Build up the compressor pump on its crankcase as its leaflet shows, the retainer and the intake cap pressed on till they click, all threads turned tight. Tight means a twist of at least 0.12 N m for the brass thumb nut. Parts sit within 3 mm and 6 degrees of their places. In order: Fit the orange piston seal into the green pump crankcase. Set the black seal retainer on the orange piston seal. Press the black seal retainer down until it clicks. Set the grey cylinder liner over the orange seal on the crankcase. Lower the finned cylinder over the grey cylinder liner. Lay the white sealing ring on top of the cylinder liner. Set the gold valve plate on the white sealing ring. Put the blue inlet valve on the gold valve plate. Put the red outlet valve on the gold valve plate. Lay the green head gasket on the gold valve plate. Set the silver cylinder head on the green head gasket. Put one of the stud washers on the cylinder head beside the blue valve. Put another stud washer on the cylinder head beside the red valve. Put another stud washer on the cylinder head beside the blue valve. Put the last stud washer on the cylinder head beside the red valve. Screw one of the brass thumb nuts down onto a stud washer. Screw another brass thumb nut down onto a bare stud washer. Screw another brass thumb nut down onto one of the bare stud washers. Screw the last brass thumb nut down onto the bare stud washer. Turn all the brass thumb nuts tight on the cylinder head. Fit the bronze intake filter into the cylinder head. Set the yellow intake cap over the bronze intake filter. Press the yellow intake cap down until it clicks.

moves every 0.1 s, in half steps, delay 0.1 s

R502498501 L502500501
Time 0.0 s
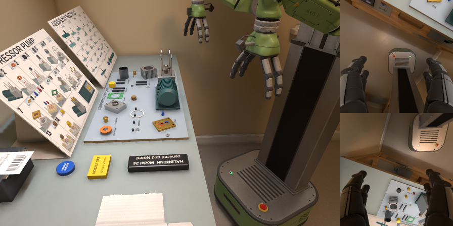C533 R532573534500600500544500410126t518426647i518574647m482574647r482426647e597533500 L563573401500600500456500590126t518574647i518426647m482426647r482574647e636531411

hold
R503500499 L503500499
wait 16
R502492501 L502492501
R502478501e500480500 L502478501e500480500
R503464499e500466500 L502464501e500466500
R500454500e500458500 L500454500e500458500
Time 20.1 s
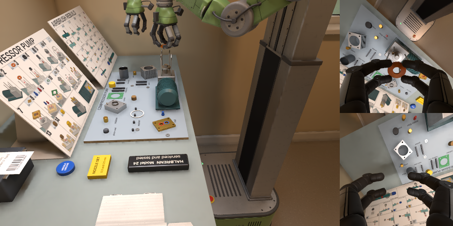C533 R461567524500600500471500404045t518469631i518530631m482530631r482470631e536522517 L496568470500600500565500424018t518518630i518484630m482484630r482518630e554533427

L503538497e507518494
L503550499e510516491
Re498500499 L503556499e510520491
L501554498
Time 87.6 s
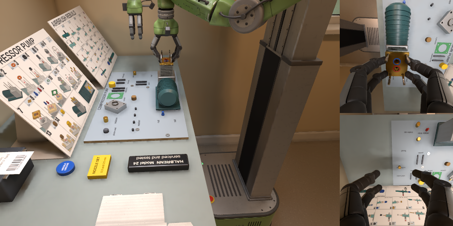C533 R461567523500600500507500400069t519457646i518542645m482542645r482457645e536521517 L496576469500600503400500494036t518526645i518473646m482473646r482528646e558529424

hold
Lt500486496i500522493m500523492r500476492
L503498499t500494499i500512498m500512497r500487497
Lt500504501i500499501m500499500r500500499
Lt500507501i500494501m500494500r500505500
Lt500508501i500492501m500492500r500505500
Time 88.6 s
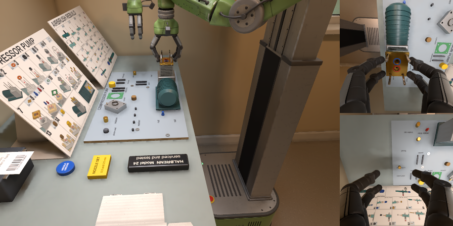C533 R461567523500600500507500400069t519457646i518542645m482542645r482457645e536521517 L496576469500600503400500494051t518534647i518466647m482467646r482533646e558529424

L503468499
L502458501
L502464501
L503476499
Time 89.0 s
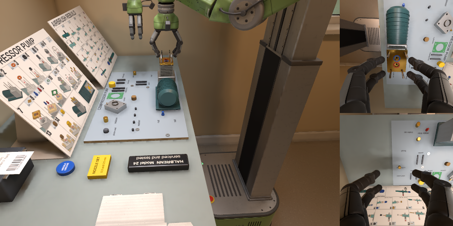C533 R461567523500600500507500400069t519457646i518542645m482542645r482457645e536521517 L496569469499600503400499494051t518533647i518467647m482467646r482533646e558525424

L501488498
L501494498
hold
hold
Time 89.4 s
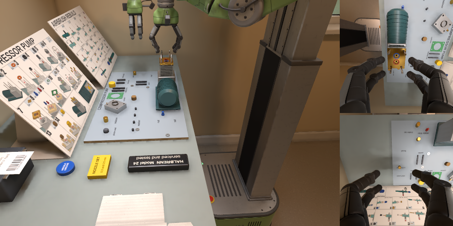C533 R461567523500600500507500400069t519457646i518542645m482542645r482457645e536521517 L496567469500600503400500494051t518533647i518467647m482467646r482533646e557524424

hold
Lt500506502i500494502m500494502r500506502
Lt500519503i500481503m500481503r500519503
Lt500528503i500468502m500468502r500532502
Lt500531498i500466498m500466498r500534498
Lt500523497
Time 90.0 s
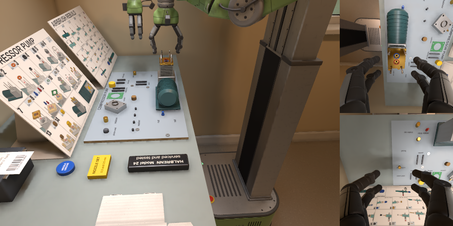C533 R461567523500600500507500400069t519457646i518542645m482542645r482457645e536521517 L496567469500600503400500494097t518556650i518443650m482443650r482557650e557524424

Lt500513497
hold
hold
hold
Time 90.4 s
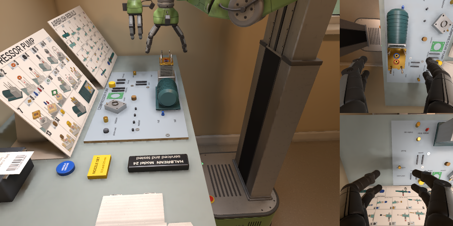C533 R461567523500600500507500400069t519457646i518542645m482542645r482457645e536521517 L496567469500600503400500494126t518574647i518427647m482427647r482573647e557524424

L503486497501488498500t500494500i500502500m500503500r500497500
L501470492501474498500t500488500i500508500m500509500r500491500
L497452475500450500500t500488500i500511500m500512500r500488500
L497444451498428499500t500491500i500511500m500511500r500489500
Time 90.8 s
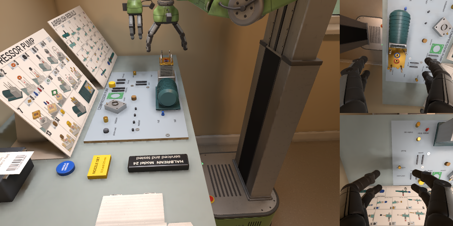C533 R461567523500600500507500400069t519457646i518542645m482542645r482457645e536521517 L496563468500600503402501481117t518565647i518432647m482433647r482567647e557522424

L494456420499416497500t500494500i500510500m500511500r500489500
L491478392499410497500t500495500i500511500m500511500r500489500
L488494378499410497500t500495500i500511500m500511500r500489500
L489502374499410497500t500494499i500510499m500511499r500489499
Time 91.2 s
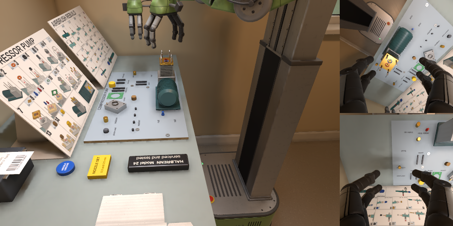C533 R461567523500600500507500400069t519457646i518542645m482542645r482457645e536521517 L494556451500600503430502428095t518557647i518445647m482447647r482553647e561521419

L490512379497408497500t500493500i500511498m500511495r500488495
L490526388496404498500t500492500i500511493m500512490r500488490e511514489
Re498500499 L492552410496400498500t500492499i500513487m500513485r500487485e512522492
L494580435496400498500t500492495i500512486m500512488r500489488
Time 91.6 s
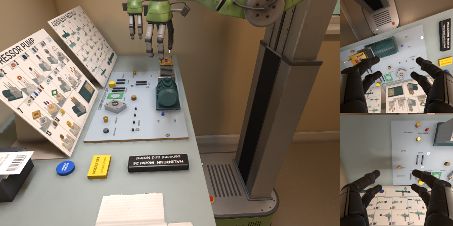C533 R461567523500600500507500400069t519457646i518542645m482542645r482457645e536521517 L492560427500600502490502401072t518548647i518460643m482462640r482538640e565524416

L498602462496402498500t500491492i500511490m500511493r500490493
L501616483498408499500t500491489i500510496m500510498r500490498e515556500
L502624496498410499500t500488488i500510499m500511500r500488500
L502622501497414501500t500490492i500512500m500511500r500489500
